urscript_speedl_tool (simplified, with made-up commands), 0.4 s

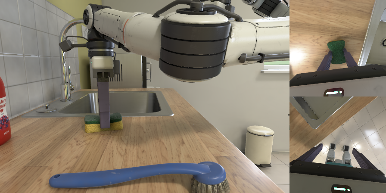R 258 -19 706, 0 100 0, 71 0 71, 128. L -110 154 500, 0 100 0, -26 0 97, 48. Camera 1085, 0 18 98, 100 1 0

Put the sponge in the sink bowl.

right: speedl(in_tool([0.000, 0.000, 0.000, 0.00, 0.00, 0.00]), a=5)
right: rq_move(0)
left: speedl(in_tool([-0.010, -0.001, -0.008, 0.00, 0.00, 0.00]), a=5)
left: rq_move(163)
